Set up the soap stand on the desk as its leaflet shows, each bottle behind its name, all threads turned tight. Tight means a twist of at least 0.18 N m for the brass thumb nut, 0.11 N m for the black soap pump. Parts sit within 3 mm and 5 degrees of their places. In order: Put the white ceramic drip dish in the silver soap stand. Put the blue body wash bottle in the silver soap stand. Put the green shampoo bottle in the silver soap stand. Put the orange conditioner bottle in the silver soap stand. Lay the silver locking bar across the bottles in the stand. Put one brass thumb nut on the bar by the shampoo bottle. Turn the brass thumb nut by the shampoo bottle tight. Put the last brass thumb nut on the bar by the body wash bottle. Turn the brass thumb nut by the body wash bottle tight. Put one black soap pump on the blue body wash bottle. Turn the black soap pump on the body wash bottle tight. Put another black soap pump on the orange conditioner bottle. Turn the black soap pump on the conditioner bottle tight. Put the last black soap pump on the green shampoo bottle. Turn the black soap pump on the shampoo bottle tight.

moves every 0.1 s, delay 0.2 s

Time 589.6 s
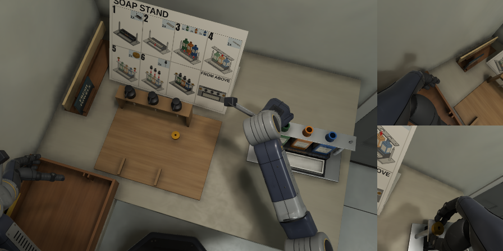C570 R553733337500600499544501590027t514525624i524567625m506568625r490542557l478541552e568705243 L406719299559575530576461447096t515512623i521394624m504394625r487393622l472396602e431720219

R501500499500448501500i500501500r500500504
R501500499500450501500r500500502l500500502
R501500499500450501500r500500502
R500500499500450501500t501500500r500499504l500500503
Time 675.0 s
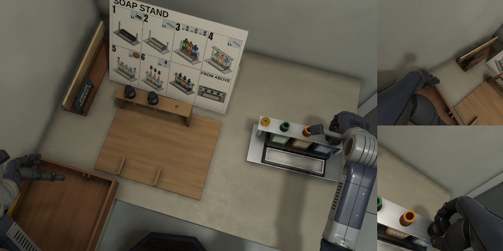C570 R599730326499600500556501583025t514527624i524567625m506567625r490541557l479540552e571706233 L406719299559575530576461447096t515512623i521394624m504394625r487393622l472396602e431720219

R499499499499555500500t504514496r500501499l500501499e496488541
R500499499499555499500
R500499499499555499500
R499499500499554500500t503512497
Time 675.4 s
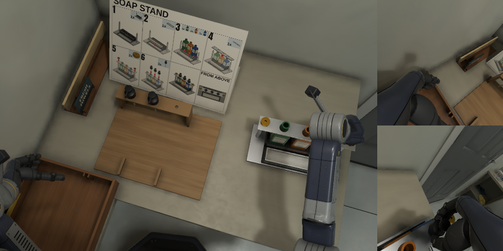C570 R599730326499600501599501514025t515527624i524567625m506567625r490542556l478542551e568703249 L406719299559575530576461447096t515512623i521394624m504394625r487393622l472396602e431720219

R498499500499538500500t501506499i499497499m500498499
R498498499498516500500t500499500i500501500m500501500
R499498499t500498500i500502500m500502500
Rt500497500i500503500m500503500
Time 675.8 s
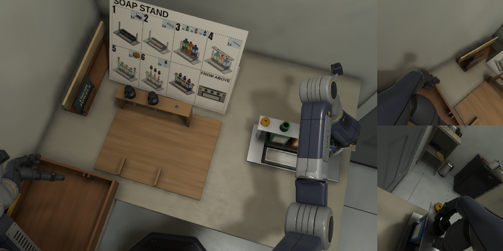C570 R599730326501600501588500452026t515526624i524568625m506567625r490542556l478542551e564696263 L406720299559575530576461447096t515512623i521394624m504394625r487393622l472396602e431720219

Rt500497500i500504500m500504500
R499499499500499500500t501492500i500508500m500508500r500498502l501498502
R499500499500483500500r500498506l500499502e507507485
R500500499500461500500t500495500l501498506
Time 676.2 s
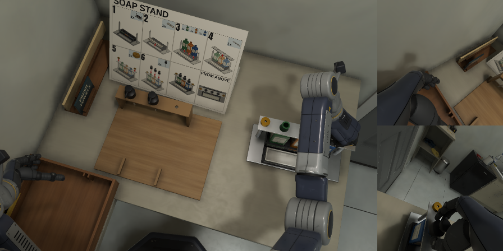C570 R599730326500600499587500451034t514522624i524572625m506572625r490542556l478542551e564695264 L406719299559575530576461447096t515512623i521394624m504394625r487393622l472396602e431720219

R500500498500449501500l500500504
R499499497500446501500r500500502l500499502
R499499498500446500500r500500502l500500502e507515457
R499499500501446500500r500500502
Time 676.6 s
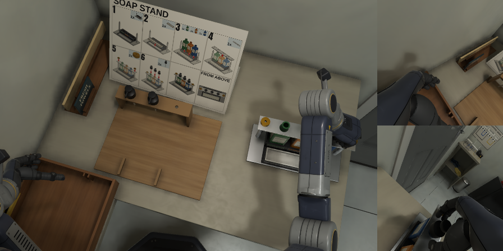C570 R600730326499600499600501509046t515516624i524577625m506577625r490540562l478540556e568704246 L406719299559575530576461447096t515512623i521394624m504394625r487393622l472396602e431720219

R499500500501446500500r500500502
R500499499501447500500r500500502l500500502e512497474
R500499499500447501500r500500502
R501499499500448501500i500499500l501499501
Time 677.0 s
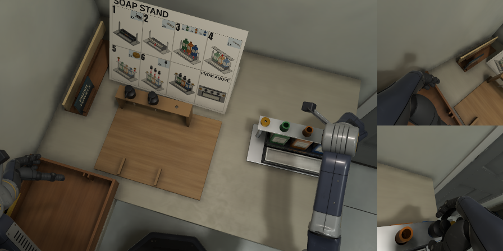C570 R599730326500600499561501579046t515516624i524577625m506577625r490540564l478540558e572706232 L406719299559575530576461447096t515512623i521394624m504394625r487393622l472396602e431720219

R500499499501448501500t500505500i500495500m500496500
R501499499501447501500
R500499499500446501500m500496500
R500498499500446501500t500504500m500499500
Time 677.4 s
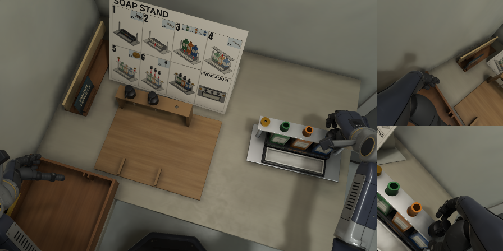C570 R599731326501600499485501599042t515518624i524575625m506575625r490540566l479539559e581697233 L406719299559575530576461447096t515512623i521394624m504394625r487393622l472396602e431720219

R499497500501461501500t500502500i500496500m500497500
R498497500501483501500t500509500i500495500m500491500
Rt500504500i500495500m500496500
Rt500498500i500495500m500496500
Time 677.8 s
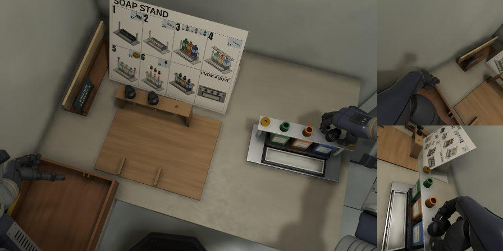C570 R600730326500600500427500569034t515522624i524571625m506571625r490540566l479539559e586687244 L407719299559575530576461447096t515512623i521394624m504394625r487393622l472396602e431720219

Rt500501500i500499500m500499500
Rt501509498i499498499m500497499r500500499l500500499
Rt502515497i499497499m500495499r500500497l500500497
R499499500500504500500t502516496i499495498m500494497
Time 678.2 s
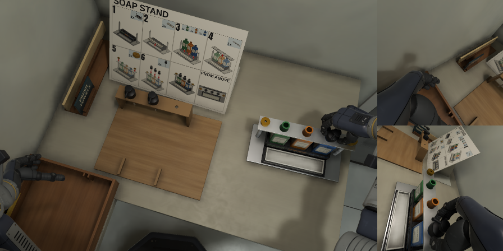C570 R599730326500600500427500568029t515523625i524567626m506567625r490540566l479539559e586687244 L406719299559575530576461447096t515512623i521394624m504394625r487393622l472396602e431720219

R499499499500509500500i499493499m500493498r500500497l501501497
R499499498500519500500r500500497e498512483
R499499499500532499500l501501498
R499499499500542499500r500500497l500500498
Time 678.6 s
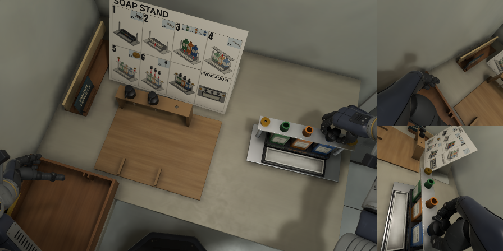C570 R600730326500600500434500575026t515526624i524567625m507567625r490540562l479540556e585690240 L406719299559575530576461447096t515512623i521394624m504394625r487393622l472396602e431720219

R498499499500547500500
R498500499500550500500m499493497r500501497l500500498
R499500500500552500500
R499499500500552500500e482514503
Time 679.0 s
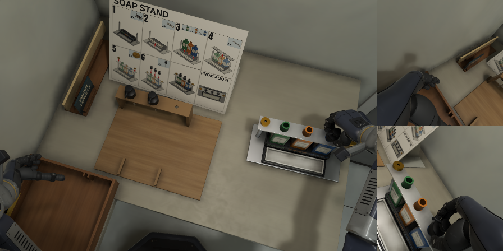C570 R600730326500600499494501600026t515526624i524567626m507567625r490540559l479540554e578701230 L406719299559575530576461447096t515512623i521394624m504394625r487393622l472396602e431720219

R498499500499553499500m500493498r500501498l500501499
R499500500499554499500
R499500499500554499500e493497532
R499500499499555500500t501514497r499501499l500501499
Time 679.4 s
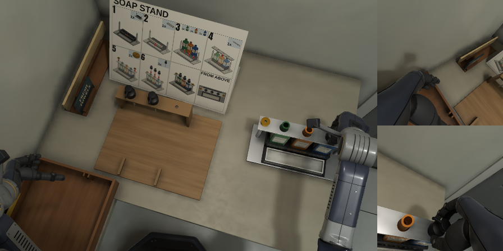C570 R599730326499600500567501574026t515526624i523567626m506567625r490541557l479541552e570706235 L406719299559575530576461447096t515512623i521394624m504394625r487393622l472396602e431720219

R500499499499555500500
R499499499499554500500
R499500499499554500500e492475550
R498499499498544500500t501508498i500497499m500496499
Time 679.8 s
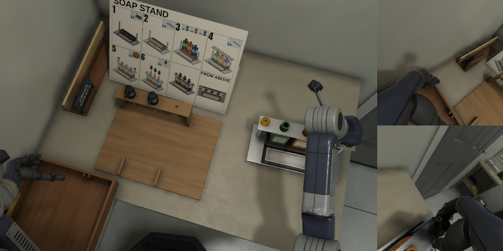C570 R600731326500600501600500500026t514526624i523567626m506567625r490542556l478542551e567701252 L406719299559575530576461447096t515512623i521394624m504394625r487393622l472396602e431720219

R498499499498523500500t500501500i500499500m500499500
Rt500499500i500502500m500501500
Rt501497500i500503500m500503500
Rt501497500i500504500m500504500
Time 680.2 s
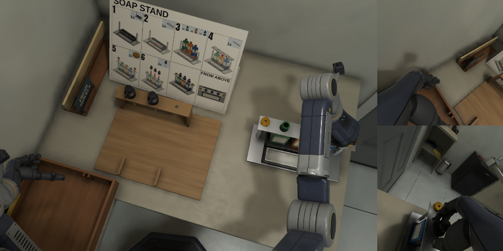C570 R600731326500600500587500451028t513525624i524567626m506568626r490542556l478542551e565695263 L406720299559575530576461447096t515512623i521394624m504394625r487393622l472396602e431720219

Rt501494500i500507500m500507500r500499502l500499501
Rt500493500i500508500m500507500r500499504l500498504
Rr501497505l501497504
R500499499500490500500t500497500m500503500r500499506l501499505
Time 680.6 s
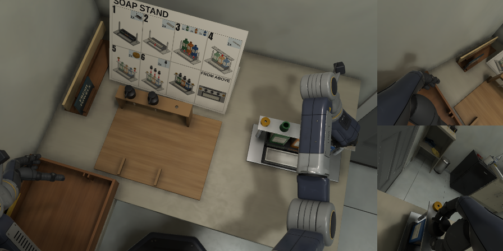C570 R599731326500600499587500451039t514520624i524574626m506574626r490542557l478541551e565695263 L406719299559575530576461447096t515512623i521394624m504394625r487393622l472396602e431720219

R500499499501468500500t501499500
R500500498501452500500r500501503l500500503
R499499497500447500500r500500502e510520454
R499499498500446500500r500500502l500500502
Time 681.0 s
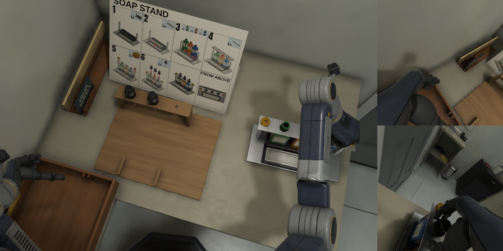C570 R599731326500600500598500482047t515516624i524578626m506578626r490540563l479539557e567701252 L406720299559575530576461447096t515512623i521394624m504394625r487393622l472396602e431720219

R499500499500446500500
R499500500500446500500r500500501e508505465
R499499500500446501500
R500499499500446501500
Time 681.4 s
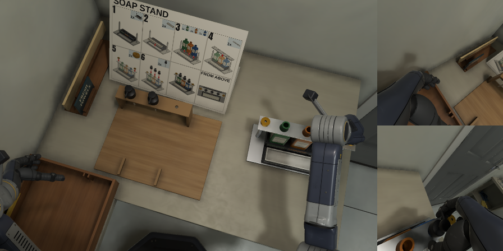C570 R599731326500600499580501560047t515516624i524578626m506578626r490540566l478539559e571706235 L406719299559575530576461447096t515512623i521394624m504394625r487393622l472396602e431720219

R501499499501447501500
R501499499501449501500
R501499499501449501500
R500499499500448501500t500505500i500494500m500494500
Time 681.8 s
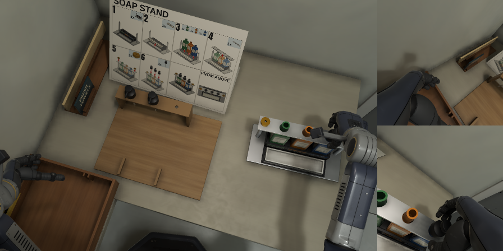C570 R599731326501600499511501599047t515516624i524578626m506578626r490540566l478539559e578701230 L406719299559575530576461447096t515512623i521394624m504394625r487393622l472396602e431720219

R499499499500447501500
R499498500501453501500t500510500i500490500m500490500e515466535
R499497500501474501500t500511500i500494500m500494500
Rt500504500i500494500m500494500
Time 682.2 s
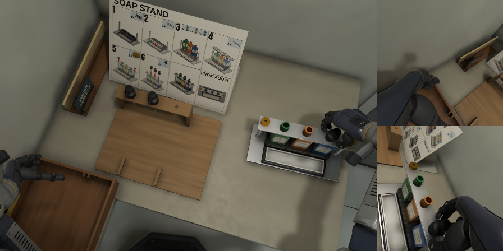C570 R600731326501600499437501578038t515520624i524573626m506573626r490540566l478539559e586688242 L406719299559575530576461447096t515512623i521394624m504394625r487393622l472396602e431720219

Ri500498499m500499499
R498499499500500500500t500505498i499495498m500497498r500500499l501500499
R499499499t501512497i499494498m500495498r500500497l501500497
Rt501514496i499493498m500494498
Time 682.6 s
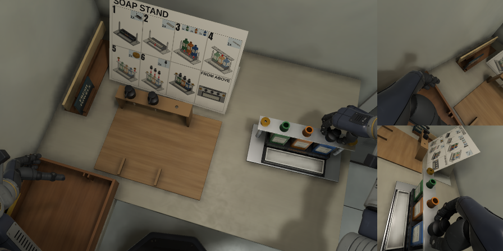C570 R600731326500600500427500568028t515524625i524568625m506567625r490540566l478539559e587686243 L406719299559575530576461447096t515512623i521394624m504394625r487393622l472396602e431720219

R499498499500507500500t502514497i499493499r500500497l501500497
R499499499500527500500r500500497
R499499499500545499500l500500498
R498499498500551499500i499492498r500500497l500500498
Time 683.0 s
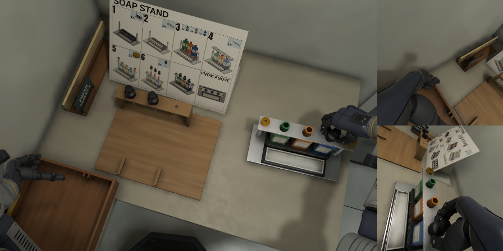C570 R600731326500600499434500575026t515526624i524567625m506566625r490540562l479539556e585690239 L407719299559575530576461447096t515512623i521394624m504394625r487393622l472396602e431720219

R498499499500551500500e483524477
R499499500500550500500m499494498r500501497l500501498
R499499500500551500500
R499499500500552499500
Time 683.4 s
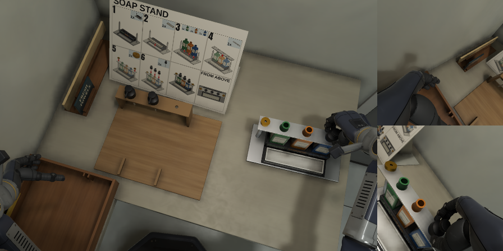C570 R599731326500600499504501600026t515526624i524567625m506566625r490540559l479540554e578701229 L406719298559575530576461447096t515512623i521394624m504394625r487393622l472396602e431720219

R498499499500553499500r500501499l500501499
R499499499500553499500e491500528
R499499500499554499500
R500499500499554500500r499501499l500501499
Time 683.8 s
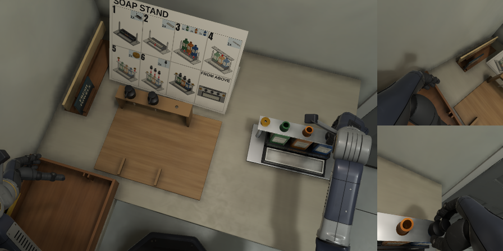C570 R599731326499600500574500567025t515526624i524567625m506566625r490541557l478541552e571705235 L406719299559575530576461447096t515512623i521394624m504394625r487393622l472396602e431720219

R499499499499550500500t502510498i499494499m500496499
R498499499499531499500t501503500i500498500m500499500r500501500e498488529
R498498499499507499500t500499500i500501500m500501500r501499501l500499501
R499499499499480500500t500498500i500502500m500502500
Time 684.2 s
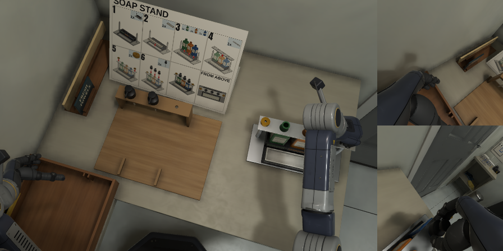C570 R599731326500600501600500498026t515526624i524567626m506567625r490542556l478542551e569701251 L406720299559575530576461447096t515512623i521394624m504394625r487393622l472396602e431720219

R500500498499459501500t500497500i500503500m500503500
R499499498499451500500t500497500i500504500m500504500e506510462
R499499499500453500500t501506500i500495500m501500500r499499509l501498508
R499499499500471500500t501506499i499495499m501498499l501498507
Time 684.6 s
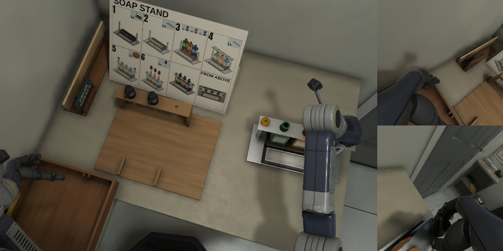C570 R599731326500600500593501536032t514523625i524569626m506569625r491541557l478541552e571705239 L406719299559575530576461447096t515512623i521394624m504394625r487393622l472396602e431720219

Rt501511498i499493499m500494499r499500504l501499504
R499500500t501514496i499492497m500493498r500500497l501501498
Ri499492498r500500497
Rt501510498i499494499m500496499r500500497l501500498
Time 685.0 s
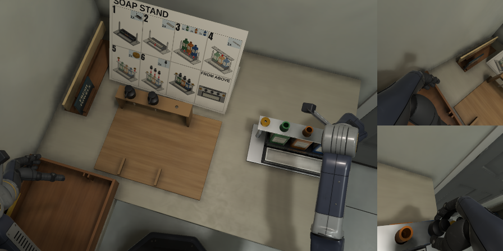C570 R599731326500600499576500566027t515526624i524567626m506568625r490540564l479539558e571705235 L406719299559575530576461447096t515512623i521394624m504394625r487393622l472396602e431720219

Rr500500497l500500498
R500499499500501500500t501512497i499493498l500500498
R500500499500512500500t501515496i499492498m500494498r500501497l500500498
R499500499500524500500t501516496r500501497l500501498
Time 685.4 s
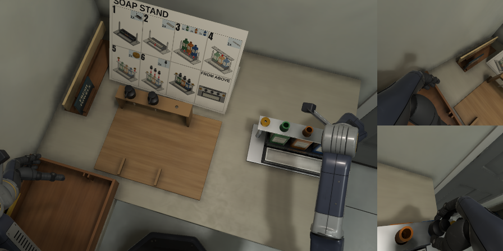C570 R599731326500600499576500565026t515526624i524567626m506568625r490540560l479540555e571705235 L406719299559575530576461447096t515512623i521394624m504394625r487393622l472396602e431720219

R499499500500528500500t502516496i499491498m500493498l500501498e498495520
R499499500500529500500t504518495i499490497m500492497r500501498l500501498
R499499499500529500500t505521494i498489497m499491497
R499499499500528499500t506518495i498491497r500501499l500501499
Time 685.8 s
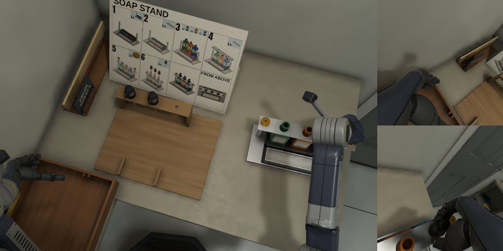C570 R599731326500600500593500536025t512527624i524566625m507568625r490541557l478541552e570704243 L406719299559575530576461447096t515512623i521394624m504394625r487393622l472396602e431720219

R499499499500527499500t507520494i498490497m499490497r500501499
R500499498500527500500t508523493i498489497m500489496r499502499e498488524
R500499498500527500500t509523493
R499499498500526500500t510522493
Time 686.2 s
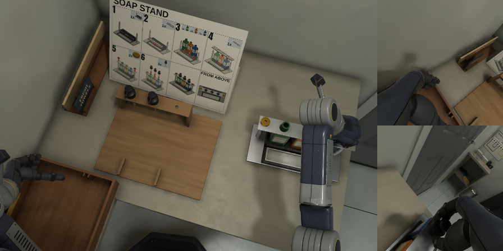C570 R599731326500600500600500494024t510528624i525566625m506567625r490542556l478542551e568700253 L406719299559575530576461447096t515512623i521394624m504394625r487393622l472396602e431720219

R499499498500516500500t512522493
Rt515522493
R499499498500502501500
Rt517522493m498488496
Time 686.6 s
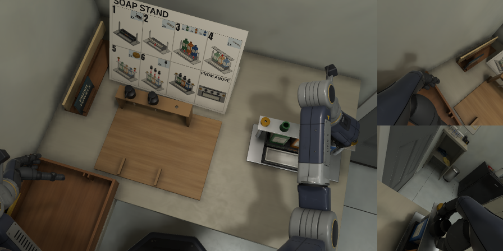C570 R599731326501600500594499466023t507528623i525564625m507568625r489543556l478542551e567697259 L406720299559575530576461447096t515512623i521394624m504394625r487393622l472396602e431720219

R499499498
Rt513517496i497492498m499491497
R499499499500500500500t502506499i499496499m501499499
R500499500t497499500i500499500m501503501
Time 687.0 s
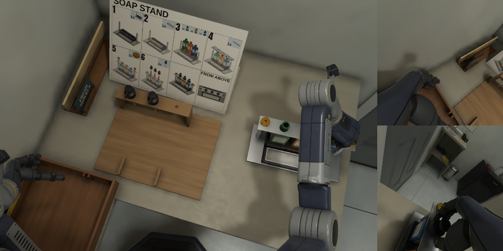C570 R599731326500600500594500465023t510528624i526566626m505566624r489543556l478542551e567697259 L406719299559575530576461447096t515512623i521394624m504394625r487393622l472396602e431720219

Rt497498499i500501499m501504500
R499499500500501500500t498497499i500502499m501505500
R499499499t500496500i500503500m501505500
Rt504490501i499511500m500510500r500498504l501498503
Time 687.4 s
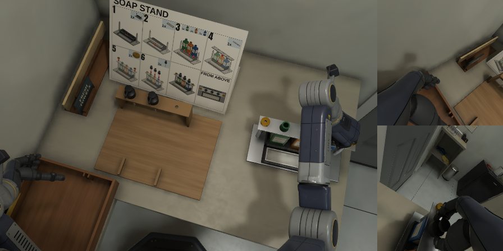C570 R599731326500600500594500465028t507526623i526567625m507569625r489543556l478542551e567697259 L406719299559575530576461447096t515512623i521394624m504394625r487393622l472396602e431720219

Rt506491501i499509500m500506500r500499503l500499503
R500499499500496500500t506494501i499506500m499503500r500498507l501498505
R500500499500478500500i499501500r500500504l500499503
R499500499500459500500t502500500r500500502e509517464
